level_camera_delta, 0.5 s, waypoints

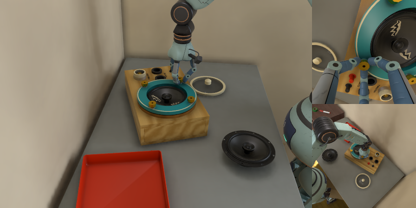R 91 555 951, 0 100 0, -100 0 -6, 18, tips 0 -17 147, 15 10 146, -15 9 146. Base. Camera 688, 0 58 82, 100 -1 0

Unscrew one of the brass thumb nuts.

R500499500501364500485t500514493i485489491m514491492 B500500500
